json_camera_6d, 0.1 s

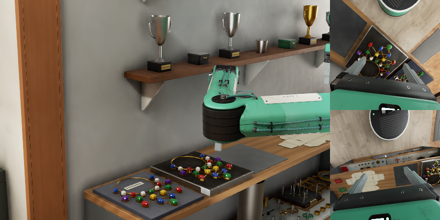R 580 -108 1738, -2 96 27, -71 18 -68, 110. L 178 98 1625, -3 96 28, -26 26 -93, 110. Camera 671, 2 -96 -27
{"right": {"position": [0.580, -0.108, 1.738], "rotation": [0.705, 0.206, -0.678, -0.708, 0.180, -0.683], "gripper": 0.110}, "left": {"position": [0.178, 0.098, 1.625], "rotation": [0.966, 0.101, -0.237, -0.255, 0.259, -0.931], "gripper": 0.110}}

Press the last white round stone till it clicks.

{"right": {"position": [0.580, -0.108, 1.738], "rotation": [0.706, 0.207, -0.678, -0.708, 0.179, -0.683], "gripper": 0.110}, "left": {"position": [0.182, 0.072, 1.616], "rotation": [0.966, 0.098, -0.238, -0.256, 0.258, -0.931], "gripper": 0.110}}
